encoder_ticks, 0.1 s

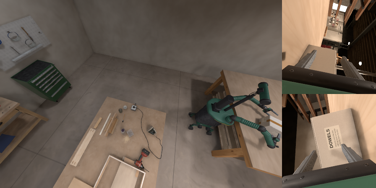R joints 34 56 -2 69 93 89 -35, 672 -304 124, 60 80 0, 0 0 -100, 80. L joints 25 72 44 49 66 45 -28, 819 87 124, 65 -76 0, 0 0 100, 80. Torso joints 533. Base. Camera -1398 -1241 1682, -13 55 -83, 96 28 4
2429,2684,2021,2837,3104,3065,1644,80,2335,2872,2545,2605,2800,2559,1734,80,533,0,0,2048

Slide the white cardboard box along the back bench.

2406,2694,2009,2831,3122,3058,1641,80,2317,2879,2549,2604,2799,2556,1728,80,533,0,0,2048
